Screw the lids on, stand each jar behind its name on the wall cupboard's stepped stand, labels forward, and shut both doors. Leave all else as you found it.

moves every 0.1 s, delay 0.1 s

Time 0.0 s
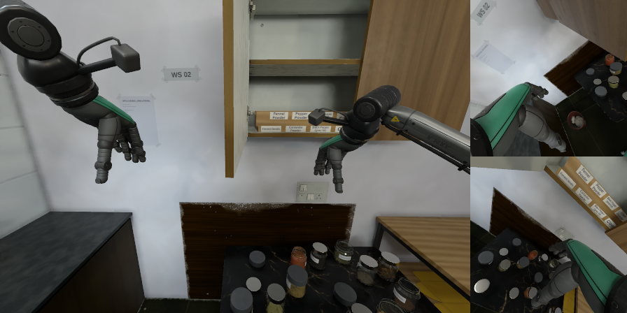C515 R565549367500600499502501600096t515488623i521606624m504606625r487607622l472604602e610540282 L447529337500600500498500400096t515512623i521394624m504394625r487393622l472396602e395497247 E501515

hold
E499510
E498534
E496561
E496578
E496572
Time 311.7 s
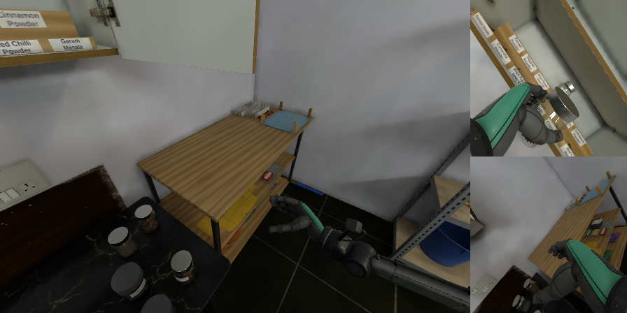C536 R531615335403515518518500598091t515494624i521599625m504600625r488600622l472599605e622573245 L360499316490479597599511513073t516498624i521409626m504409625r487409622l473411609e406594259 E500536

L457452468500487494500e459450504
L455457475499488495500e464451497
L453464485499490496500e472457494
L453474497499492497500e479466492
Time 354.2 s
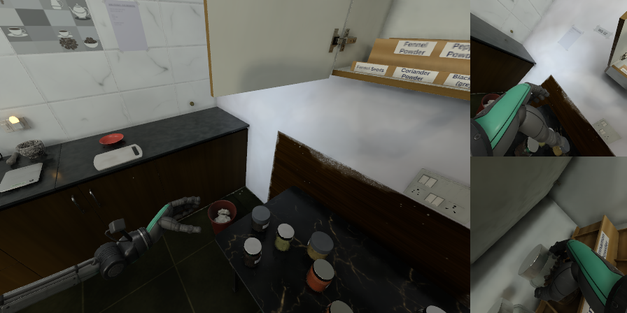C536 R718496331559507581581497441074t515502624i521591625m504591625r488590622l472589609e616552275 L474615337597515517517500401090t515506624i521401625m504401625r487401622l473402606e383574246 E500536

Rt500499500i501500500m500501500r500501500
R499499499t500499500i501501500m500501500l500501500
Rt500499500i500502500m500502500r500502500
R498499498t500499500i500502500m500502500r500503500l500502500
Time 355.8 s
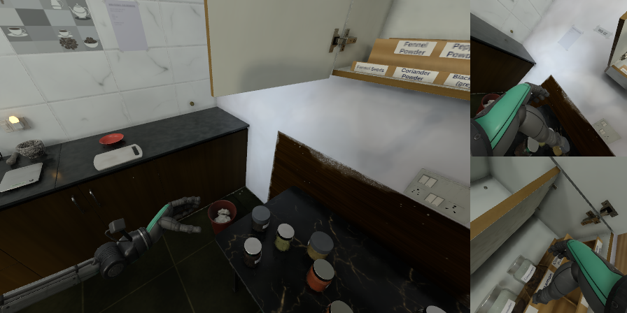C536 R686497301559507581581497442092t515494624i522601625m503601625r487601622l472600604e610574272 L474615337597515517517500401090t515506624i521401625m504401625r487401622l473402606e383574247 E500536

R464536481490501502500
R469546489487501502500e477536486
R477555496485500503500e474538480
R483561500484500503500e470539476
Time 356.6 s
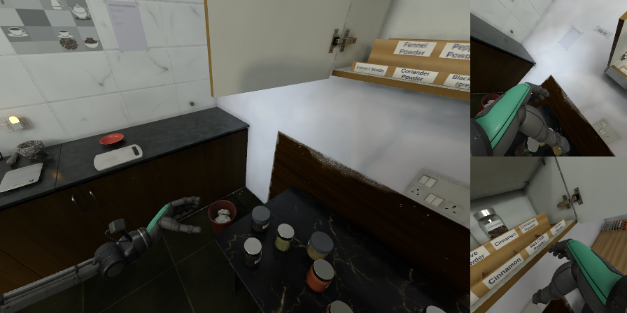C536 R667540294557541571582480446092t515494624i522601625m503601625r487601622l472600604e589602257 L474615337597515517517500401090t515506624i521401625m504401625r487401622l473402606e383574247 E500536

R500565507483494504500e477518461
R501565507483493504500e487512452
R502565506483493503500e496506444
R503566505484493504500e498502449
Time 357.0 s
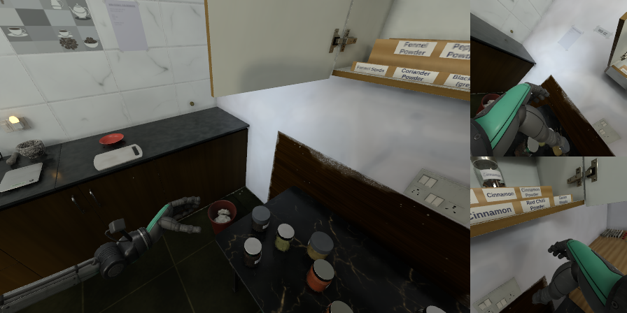C536 R667568297549560563587472459092t515494624i522601625m503601625r487601622l472600604e579609241 L474615337597515517517500401090t515506624i521401625m504401625r487401622l473402606e384574246 E500536

R503564504484492504500e504496452
R503564503484491504500e505493458
R503565502484490505500e503493468
R503565501484490505500e501494479
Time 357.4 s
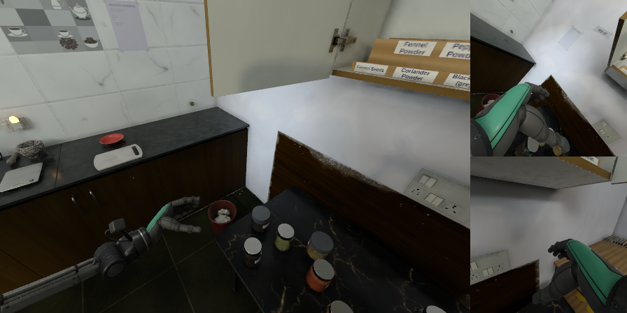C536 R668596298539576553592469477092t515494624i522601625m503601625r487601622l472600604e580608221 L474615337597515517517500401090t515506624i521401625m504401625r487401622l473402606e383574247 E500536

R503565501484489505500e503495484
R503566500485489505500e506495488
R503565499485489506500e509494492
R502565499485490506500e512494496
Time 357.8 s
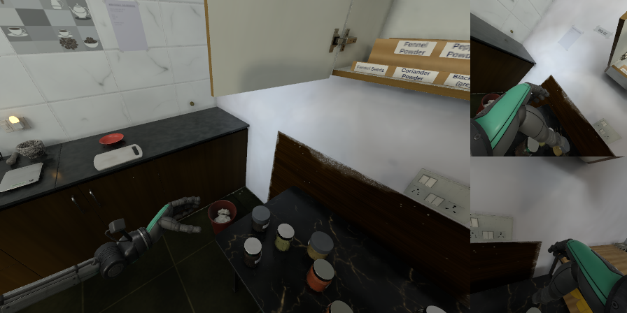C536 R669624297525589539596474498092t515494624i522601625m503601625r487601622l472600604e581606213 L474615337597515517517500401090t515506624i521401625m504401625r487401622l473402606e383574247 E500536

R502565498484489506500e515493499
R501566497484489506500e516494503
R501565496484489507500e517494508
R500564496485490507500e518495513
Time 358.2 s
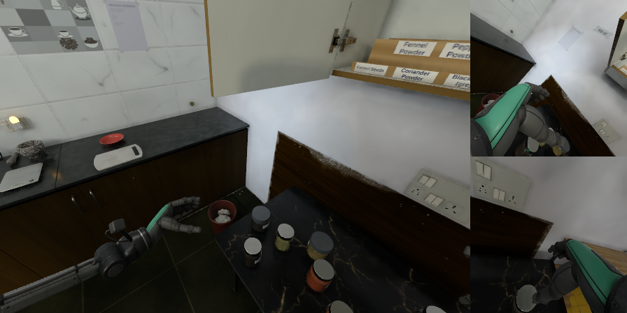C536 R669652295512597521597484518092t515494624i522601625m503601625r487601622l472600604e587604213 L474615337597515517517500401090t515506624i521401625m504401625r487401622l473402606e383574247 E500536

R500557496487491506500
R500549496488492505500
R500535497491494503500
R499523498494496502500
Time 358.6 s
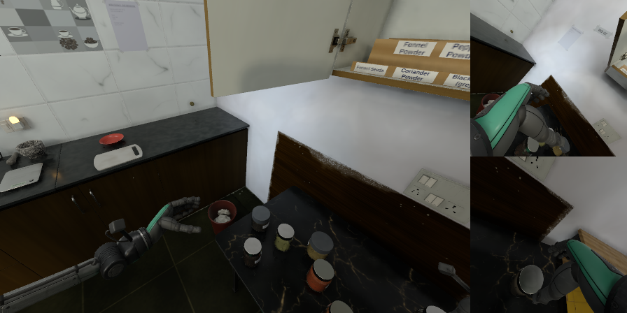C536 R668675293501600503595498532092t515494624i522601625m503601625r487601622l472600604e593602219 L474615337597515517517500401090t515506624i521401625m504401625r487401622l473402606e383574247 E500536

R499511499
hold
hold
hold
R500505500t500498500i499502500m501502500r500503500l500502499
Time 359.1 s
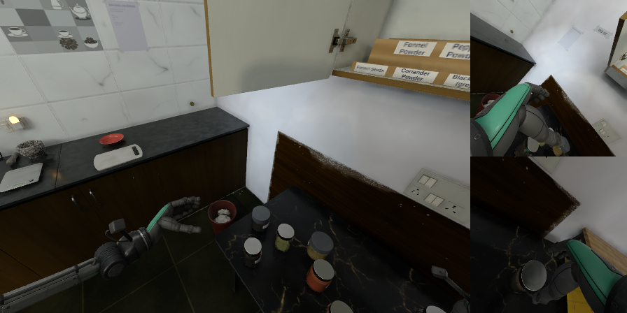C536 R668679292500600500594500534092t515494624i522601625m503601625r487601622l472600604e595602222 L474615337597515517517500401090t515506624i521401625m504401625r487401622l473402606e383574247 E500536

R500511501t500496500i499503500m501504500r500504500l500503498
R500520501
R501526502i500501500m500502500
R500527501
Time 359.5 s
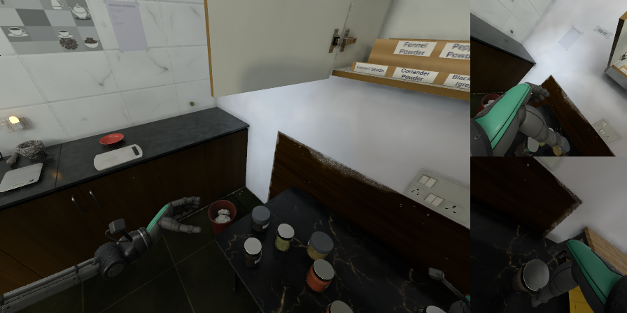C536 R668684293500600500594500534096t515490624i521603625m504604626r487604622l473601604e594602224 L474615337597515517517500401090t515506624i521401625m504401625r487401622l473402606e383574247 E500536

R500523501501500500500
R500516500
R500509500
R500504500
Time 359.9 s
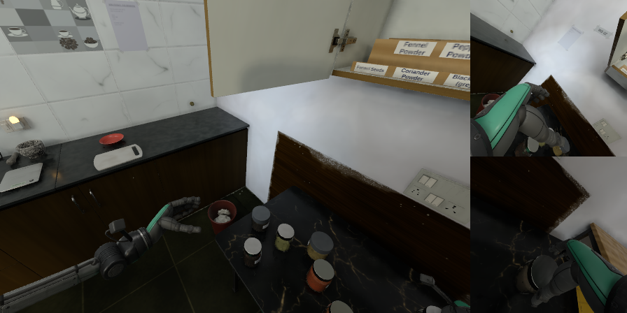C536 R668693293500600500594500534096t515490623i521604625m504604626r487604622l473600604e594603231 L474615337597515517517500401090t515506624i521401625m504401625r487401622l473402606e383574246 E500536

hold
hold
hold
Rt500507501i500493501m500495500r500495500l499494503
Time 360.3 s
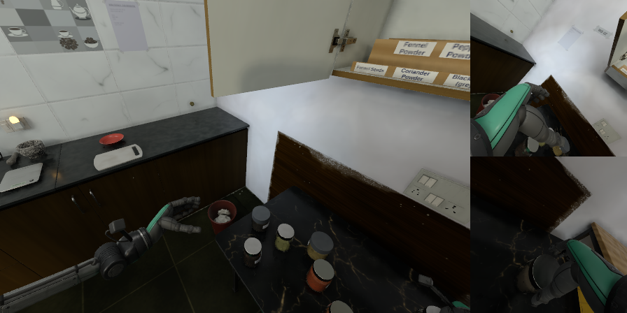C536 R668694293500600500594500534096t515490624i521604625m504604626r487604622l473600604e594603232 L474615337597515517517500401090t515506624i521401625m504401625r487401622l473402606e383574247 E500536

Rt500512501i500487501m500490500r500490500l500489505
Rt500514500i500488500m500489500r500489500l500489504
Rt500511500i500490500m500489500r500489500l500488502
Rt500497500i500490500m500488500r500489500l500495500
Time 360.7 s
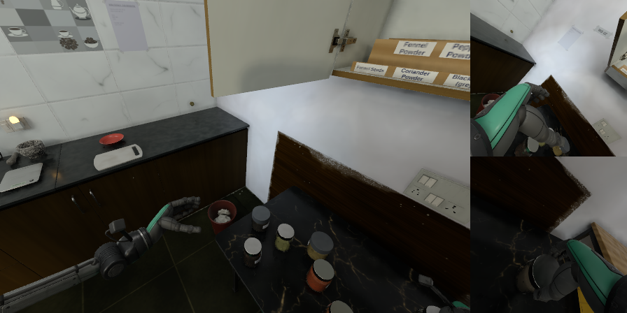C536 R668695293500600500594500534077t515501625i521591626m504595626r487595622l473590609e594603232 L474615337597515517517500401090t515506624i521401625m504401625r487401622l473402606e383574247 E500536

Ri500495500m500488500r500489500l500497500
Rt500514500i500499500m500501500r500497500l500504500
Rt502537496i500495500m500501499
Rt503550490i500484499m500494499
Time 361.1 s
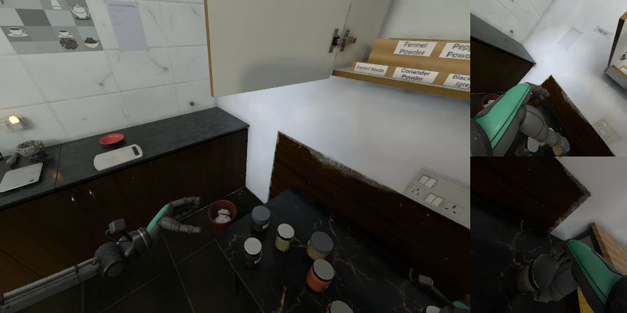C536 R668694293500600500594500534071t515499624i521585626m504584626r487583622l473584609e594603232 L474615337597515517517500401090t515506624i521401625m504401625r487401622l473402606e383574247 E500536

Rt504547489i499475498m500486498
Rt503544488i499469496m500481497r500499500l500499500
Rl500498500
hold
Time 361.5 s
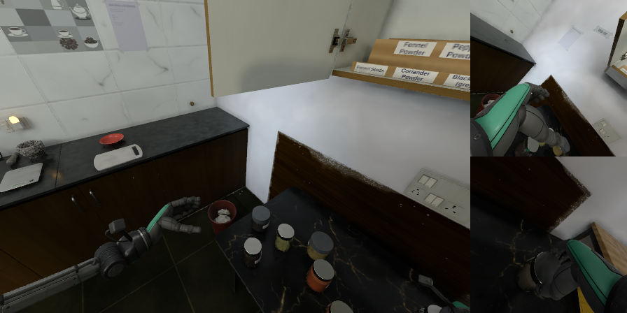C536 R668695293500600500594500534066t515510625i521591625m504591625r487585622l473587610e594603232 L474615337597515517517500401090t515506624i521401625m504401625r487401622l473402606e383574247 E500536

Ri499471497
hold
R500496500 L498503499500500499500t500505499i500495499m500494500r501494500l499495497
R500491500 L496509499500500498500t500508498i500491498m500491500r501491499l500496498
R500481500 L492516499501500497500t500507498m500492499r500492499l500496498
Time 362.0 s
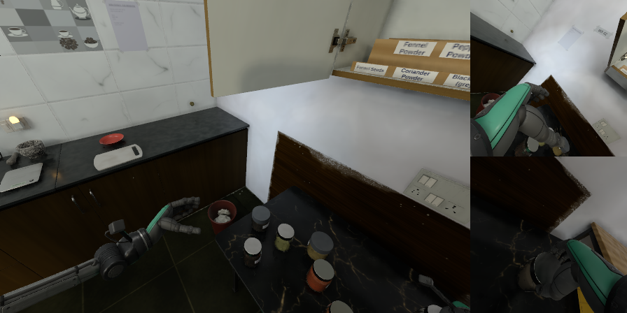C536 R668694293500600500594500534066t515509625i521590625m503590625r487584622l473585609e594603232 L474616336598514517517500401096t515509624i521397625m504397625r487397622l473401605e383574247 E500536

R499470501 L490522498501500496500l500496498
R495460502500498500500 L489523498501500496500l499495497
R488455505500495500500 L490519498501500496500
R478457510500490500500e503493472 L493513499500500497500
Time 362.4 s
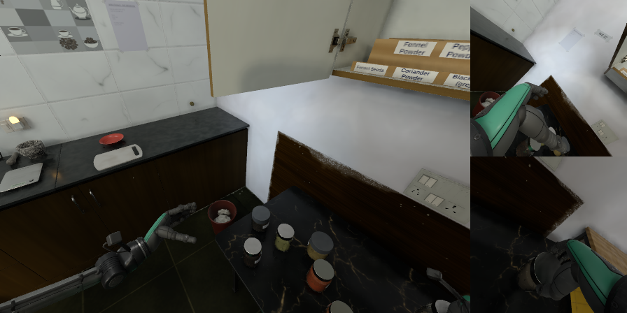C536 R667681294500600500593500536066t515509625i521590625m503590625r487584622l473585609e594603224 L470625336598509517517501401096t515514622i521392623m504391624r487391621l472396602e385576248 E500536

R467462515500485501500t504543488i499472497m501483498e503492474 L497507499
R456469520500481501500e502492477
R447474523500477500500e502492481
R442479524500475500500e504492484
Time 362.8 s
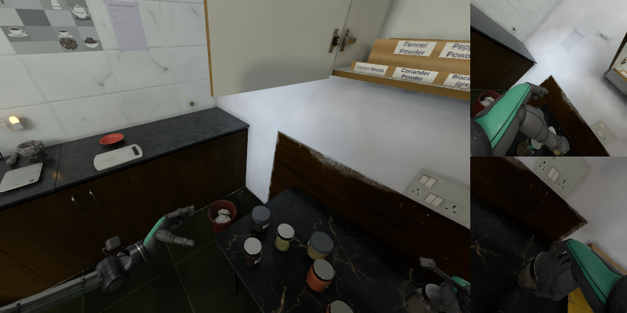C536 R652666300500600500583500555066t515509624i521590625m504590625r487584622l473585609e594600213 L469627336598507517517500401096t515514622i521392623m504391624r487391621l472396602e386578249 E500536

R440481524500474501500
R440483524500474501500
R439484523500474501500t503542489
R439485522500473500500
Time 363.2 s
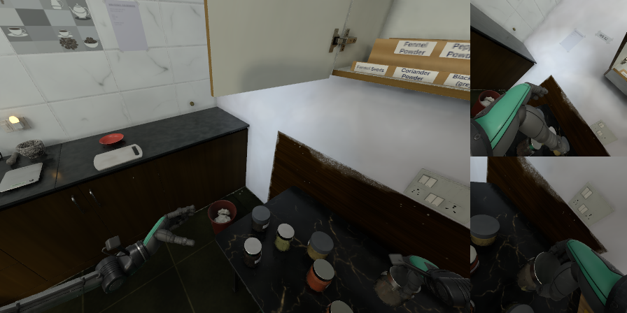C536 R628659310500600500558500581066t515509624i521590625m504590625r487584622l473585609e596597208 L469627336598507517517500401096t515514622i521392623m504391624r487391621l472396602e386578249 E500536

R438485521500473500500
R438484521500473501500
R438483520500473501500
R439483519500472501500
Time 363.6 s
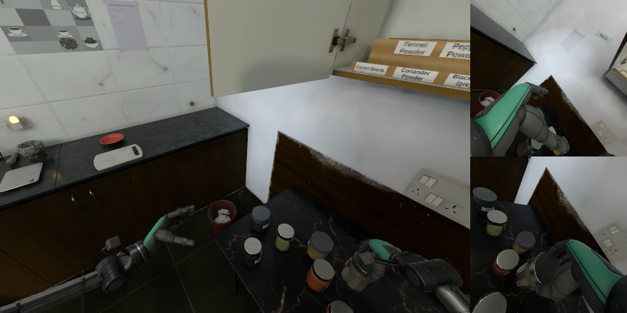C536 R602653318500600500524500597066t515509624i521590625m504590625r487584622l473585609e601594210 L469627336598507517517500401096t515514622i521392623m504391624r487391621l472396602e386578249 E500536

R438483518500472501500
R438482517500472500500
R438482516500471500500
R438481515500470501500
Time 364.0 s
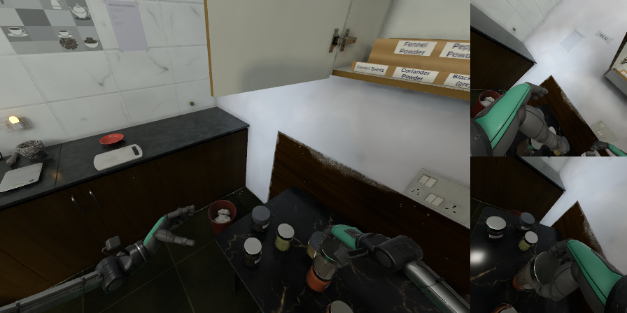C536 R577646325500600499484501599066t515509624i521590625m504590625r487584622l473585609e606593220 L469627336598507517517500401096t515514622i521392623m504391624r487391621l472396602e386578249 E500536

R438481513500470501500
R438480512501470501500
R438479512501470501500
R437479511500469501500
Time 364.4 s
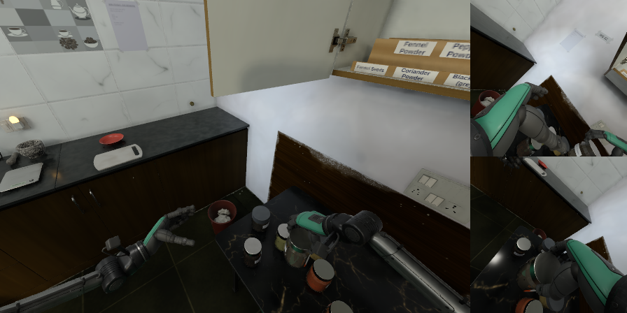C536 R551638330500600500444500583066t515509624i521590625m504590625r487584622l473585609e607593236 L469627336598507517517500401096t515514622i521392623m504391624r487391621l472396602e386578249 E500536

R437478511500468501500
R437478511500468501500
R437477510500468501500
R437477509500467501500
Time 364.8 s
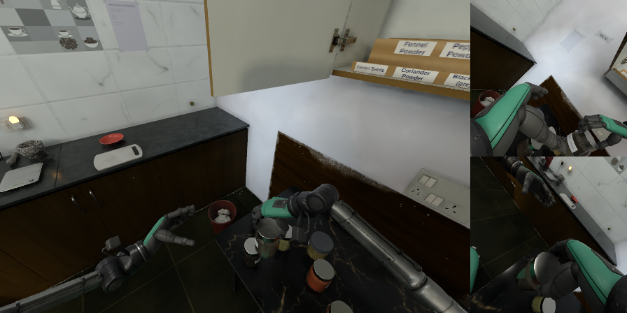C536 R525630334500600499414501550066t515509624i521590625m504590625r487584622l473585609e599596256 L469627336598507517517500401096t515514622i521392623m504391624r487391621l472396602e386578249 E500536

R438476508500467501500
R442477507500469501500
R448479505500473501500
R460483503501479500500
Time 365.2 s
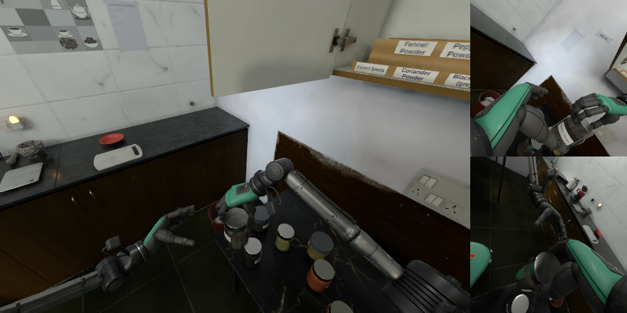C536 R501621337500600499400500506066t515509624i521590625m504590625r487584622l473585609e582593277 L469627336598507517517500401096t515514622i521392623m504391624r487391621l472396602e386578249 E500536

R472488502501485500500
R485493501500491501500
R494496500
hold
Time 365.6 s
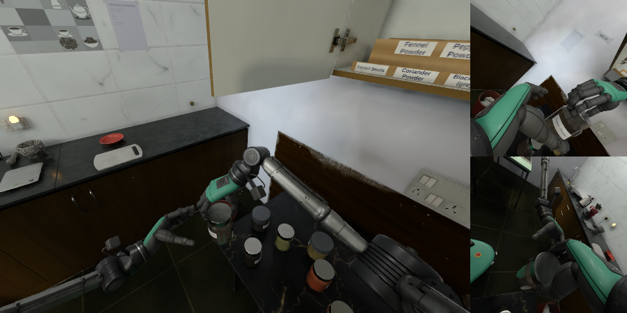C536 R490617338500600499401500487066t515509624i521590625m504590625r487584622l473585609e570588287 L469627336598507517517500401096t515514622i521392623m504391624r487391621l472396602e386578249 E500536

R501499500
hold
hold
hold
Rt502542490m502484498 L505499500
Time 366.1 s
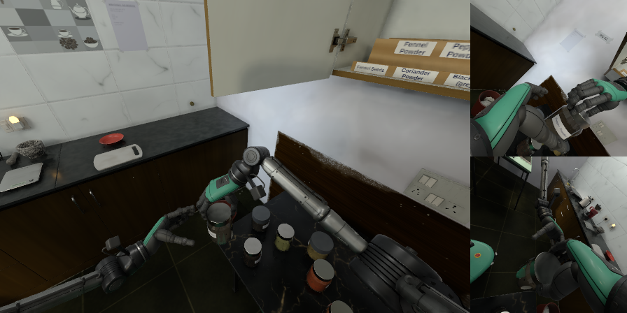C536 R490617338499600499401499487066t515509624i521590625m504590625r487584622l473585609e570588287 L469627336598507517517500401096t515514622i521392623m504391624r487391621l472396602e386578249 E500536

L511499500
L519500499
L525501499
L528500501
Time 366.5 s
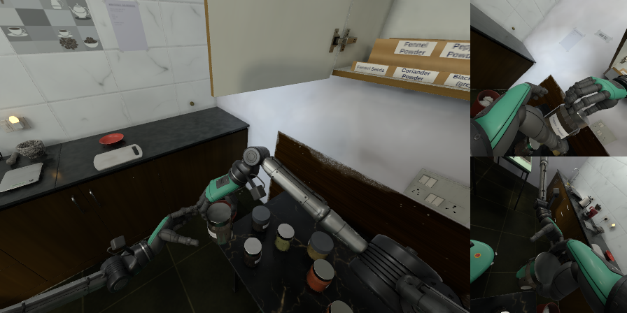C536 R490617338499600499401499487066t514509624i521590625m505590625r487584622l473585609e570588287 L473627336598507517517500401096t515514622i521392623m504391624r487391621l472396602e387580249 E500536

L528500503
L525500503
L522500503
L516500502
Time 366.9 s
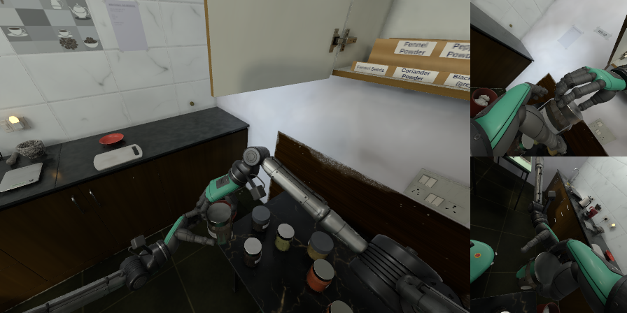C536 R490617338499600499401499487066t514509624i521590625m505590625r487584622l473585609e570588287 L485627336598507517517500401096t515514622i521392623m504391624r487391621l472396602e393586250 E500536

L511500502
L505499501
hold
Rt504542490
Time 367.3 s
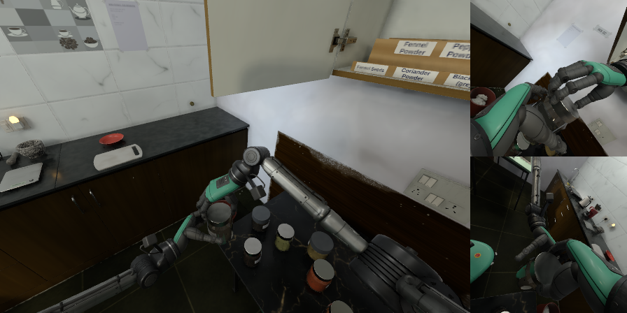C536 R490617338499600499401499487066t514509624i521590625m505590625r487584622l473585609e570588287 L490627337598507517517500401096t515514622i521392623m504391624r487391621l472396602e396589250 E500536

hold
Lt500496501i500505501m500502501r500504501l500503502
Lt500491502i500510502m500508501r500509501l500507504
Lt500489502i500511501m500512501r500512501l500510505
Lt500491501i500509501m500511501r500512500l500510504
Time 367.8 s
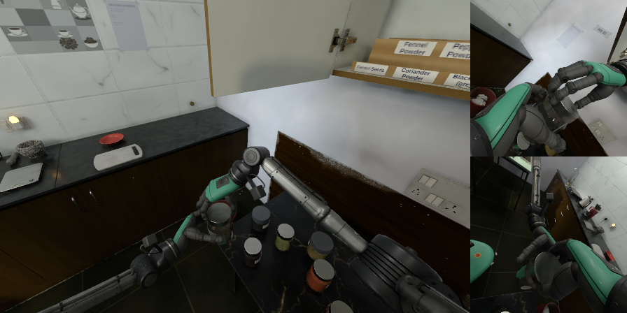C536 R490617338499600499401499487066t514509624i521590625m505590625r487584622l473585609e570588287 L490627337598507517517500401094t515508624i521400625m504397625r487398622l472401605e396589250 E500536

Lt500490500i500511500m500512500r500511500l500511503
Lt499488500i500501500m500512500r500511500l500508502
Lt499498500i500501500m500499500r500503500l500501501
Lt500482501i500509501m500501500r500501500l500496500
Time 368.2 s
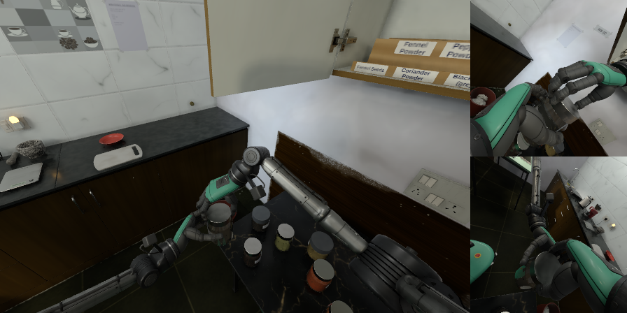C536 R490617338499600499401499487066t515509624i521590625m505590625r487584622l473585609e570588287 L490627337598507517517500401077t516500624i521406625m504408625r487410622l472413609e396589250 E500536

Lt501464498i500520501m500507500r501503500
Lt503452492i500526499m500513499r501506500
Lt503454492
Rt505542489 Lt503454491i499528498m500514498r500507500l500500499
hold
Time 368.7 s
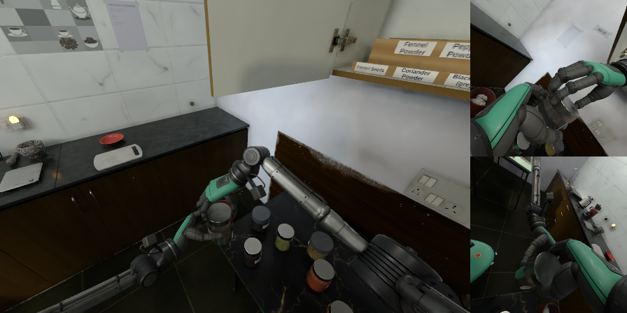C536 R490617338500600499401499487066t515509624i521590625m505590625r487584622l473585609e570588287 L490627337598507517517500401074t515496625i521407625m504407625r488409622l472411609e396589250 E500536

hold
B500500499
B500500494
B500500488
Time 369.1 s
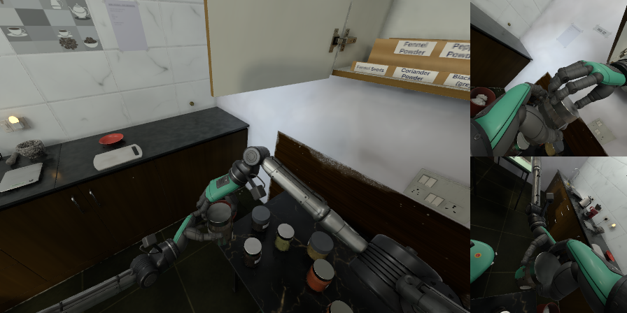C536 R490617338500600499401499487066t515509624i521590625m505590625r487584622l473585609e570588287 L490627337598507517517500401074t516497625i521407625m504408625r487409622l473413610e395589250 E500536

B500500481
B500500475
B500500468
B500499462
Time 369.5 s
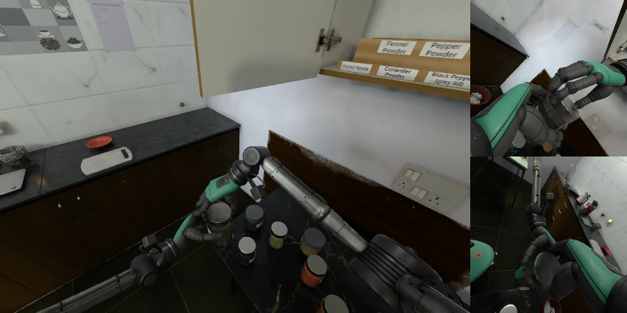C536 R490617338500600499401499487066t515509624i521590625m505590625r487584622l473585609e569588288 L490627337598507517517500401074t516497625i521407625m504408625r487409622l473413610e395589249 E500536

B500499456
B500499451
B500500445
B499500440
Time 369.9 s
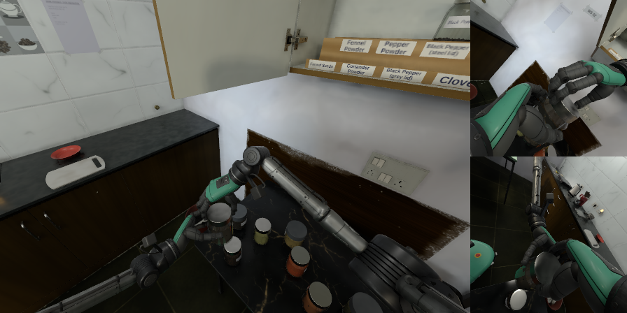C536 R490617338500600499401499487066t515509624i521590625m505590625r487584622l473585609e569588288 L490627337598507517517500401074t516497625i521407625m504408625r487409622l473413610e395589248 E500536

B499500435
B500499431
B500499427
B500499423
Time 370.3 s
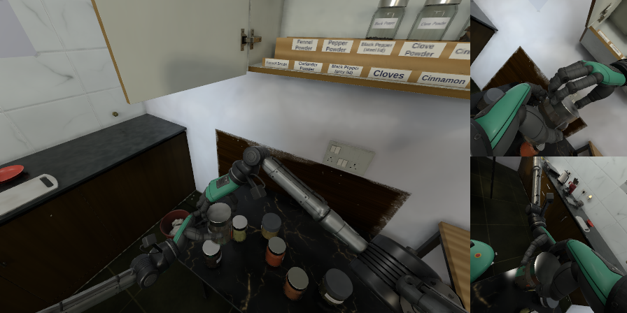C536 R490617338500600499401499487066t515509624i521590625m505590625r487584622l473585609e568588289 L490627337598507517517500401074t516497625i521407625m504408625r487409622l473413610e395589248 E500535

B500500420
B500500417
B499499415
B499499413
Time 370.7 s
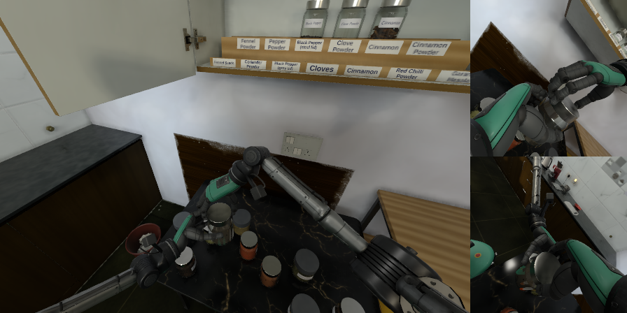C536 R490617338500600499401499487066t515509624i521590625m505590625r487584622l473585609e568588289 L490627337598507517517500401074t516497625i521407625m504408625r487409622l473413610e395589247 E500536

B500499412
B500499410
Rt506542490m500484498 B500499410
B499500411
